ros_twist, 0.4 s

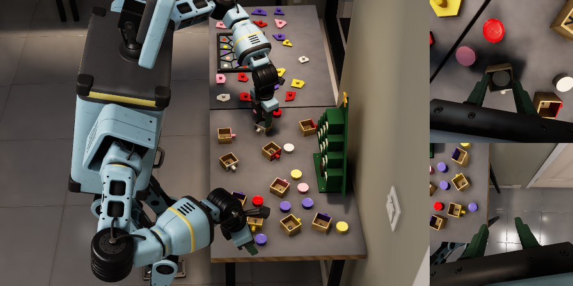R 349 -401 200, 34 8 -94, 25 -97 0, 50. L 430 219 49, 1 0 -100, 51 -86 0, 45. Base. Camera 283 -1342 1639, -1 67 -74, 100 -1 -3

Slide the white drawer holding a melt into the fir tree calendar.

right_twist: {linear: {x: 0.000, y: 0.000, z: 0.000}, angular: {x: 0.00, y: 0.00, z: 0.00}}
right_gripper: {position: 0.050}
left_twist: {linear: {x: -0.020, y: -0.033, z: 0.010}, angular: {x: 0.21, y: -0.30, z: 0.24}}
left_gripper: {position: 0.030}
cmd_vel: {linear: {x: 0.000, y: 0.000}, angular: {z: 0.000}}
